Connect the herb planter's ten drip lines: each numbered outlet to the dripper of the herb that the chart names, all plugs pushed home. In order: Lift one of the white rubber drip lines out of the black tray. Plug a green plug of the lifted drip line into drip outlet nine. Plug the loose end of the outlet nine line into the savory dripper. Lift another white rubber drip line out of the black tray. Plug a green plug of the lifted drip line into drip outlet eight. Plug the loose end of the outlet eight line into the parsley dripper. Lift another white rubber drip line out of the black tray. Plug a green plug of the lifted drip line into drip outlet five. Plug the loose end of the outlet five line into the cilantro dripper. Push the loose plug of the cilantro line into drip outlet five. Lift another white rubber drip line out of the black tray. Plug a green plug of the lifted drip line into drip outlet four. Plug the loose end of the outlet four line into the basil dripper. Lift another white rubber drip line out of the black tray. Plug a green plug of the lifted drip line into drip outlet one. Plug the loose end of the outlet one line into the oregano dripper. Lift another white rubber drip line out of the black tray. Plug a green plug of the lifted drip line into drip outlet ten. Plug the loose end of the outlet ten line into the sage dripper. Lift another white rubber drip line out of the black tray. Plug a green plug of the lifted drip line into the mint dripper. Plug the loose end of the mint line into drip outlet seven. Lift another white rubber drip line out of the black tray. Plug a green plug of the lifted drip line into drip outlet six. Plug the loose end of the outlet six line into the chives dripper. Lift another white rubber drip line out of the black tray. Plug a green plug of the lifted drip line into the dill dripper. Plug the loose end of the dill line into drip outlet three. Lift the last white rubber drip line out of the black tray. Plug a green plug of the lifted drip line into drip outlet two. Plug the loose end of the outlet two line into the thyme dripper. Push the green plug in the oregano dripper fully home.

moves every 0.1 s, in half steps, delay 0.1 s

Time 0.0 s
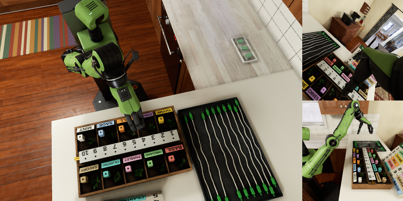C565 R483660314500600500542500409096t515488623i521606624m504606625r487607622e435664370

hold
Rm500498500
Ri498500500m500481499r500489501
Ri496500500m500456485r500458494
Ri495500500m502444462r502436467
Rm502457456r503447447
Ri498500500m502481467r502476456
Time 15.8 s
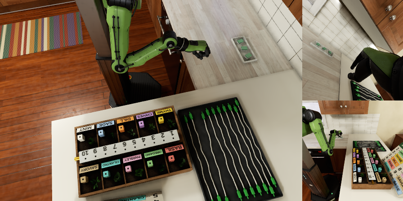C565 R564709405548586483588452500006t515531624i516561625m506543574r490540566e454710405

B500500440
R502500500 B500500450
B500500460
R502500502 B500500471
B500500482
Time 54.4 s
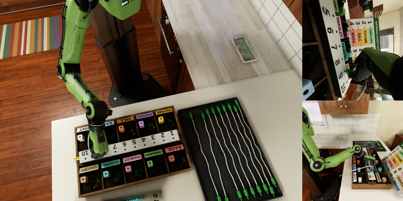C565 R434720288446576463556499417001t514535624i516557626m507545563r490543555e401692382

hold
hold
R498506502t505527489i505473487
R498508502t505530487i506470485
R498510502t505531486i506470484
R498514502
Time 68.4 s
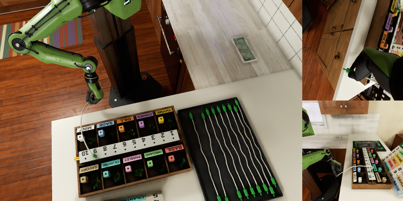C565 R413734360431563466571551451001t515535624i516557626m507544566r490542557e363661397

R492426430474520519500m500501497r500501499
R500424422472518515500
R506424416470516509500
R510428414470514503500
R514436408472510497500
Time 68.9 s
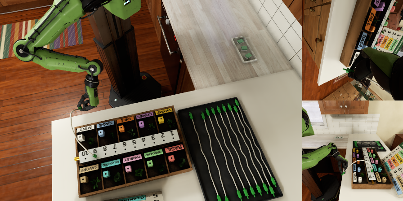C565 R412714340418546466554544428001t515535624i516557626m507545563r490543556e370663386

R516446404474508495500
R516460398478506491500
R516474394482504486500
R514490392484502482500
R512500392486498480500
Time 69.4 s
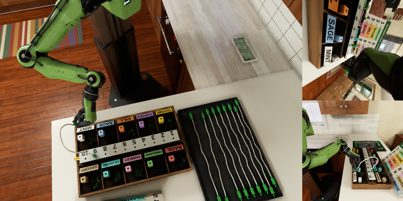C565 R416704314419546463551524417001t515535624i516557626m507545563r490543556e376666379

R510504392488496480500
R508506392488496478500
R508506392487498474500
R505506390487500472500
R506512392487500472500
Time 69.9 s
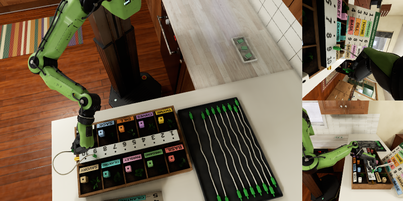C565 R418705285429557458554504416001t515535624i516557626m507545563r490543556e387674374

R506524400489498472500i504481492
R506540424493498476500
R505550450498496482500
R503548474500496490500
R502536490502496496500
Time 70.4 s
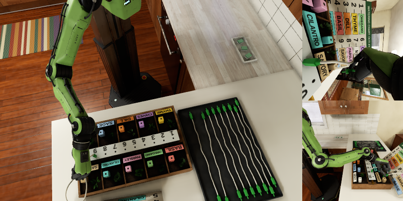C565 R420714264442568455553489416000t512536624i523556626m507545563r490543556e400680370

R502522498
hold
hold
hold
hold
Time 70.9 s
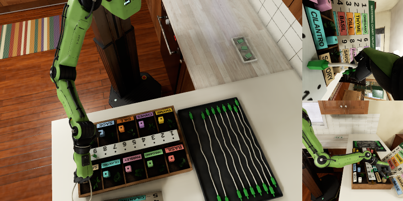C565 R420718263443569454554489416000t511537624i523556626m507545563r490543556e401681370

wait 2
R504502492500500498500
R510504484
R514506480
R514506484502498500500
R508502490
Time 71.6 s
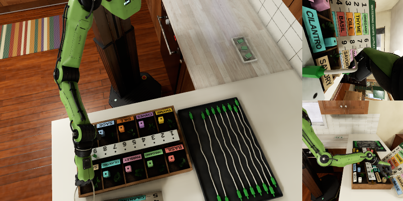C565 R422719260444569455554489417000t511537624i523556626m507545563r490543556e406682368

hold
hold
hold
hold
hold
hold
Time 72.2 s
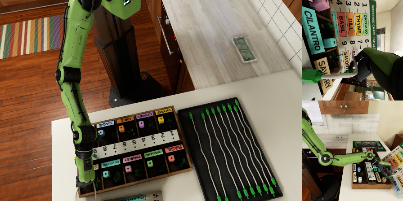C565 R423720259444569455555489417000t511537624i523556626m507545563r490543556e407682368

R500502500
R502504500
R502506500500498498500
R502506500
R500508502
R500508504500500498500
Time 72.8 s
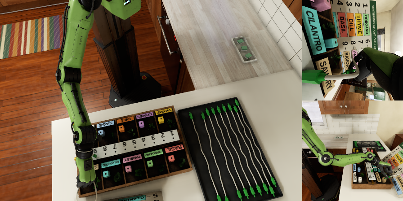C565 R423721259445570454555489417000t511537624i523556626m507545563r490543556e407683368

R498506506498504490500
R498500508494506480500
R496498510492506478500
R496496510492504480500
R496496510492502480500
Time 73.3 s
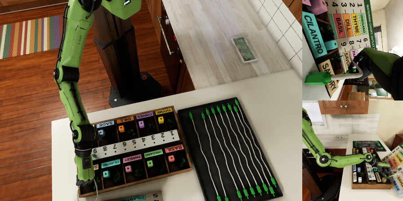C565 R423722261453574453550478416000t509538623i523555625m507545563r490543556e402682370

R498496510494500480500
R496498512494500480500
R494498514494498480500
R494498518494494480500
R496500518496494482500
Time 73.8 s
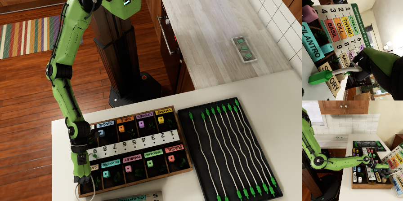C565 R422721263467578447545464418000t508539623i523555626m507545563r490543556e393679374

R498502512498496488500
hold
R502500500
hold
hold
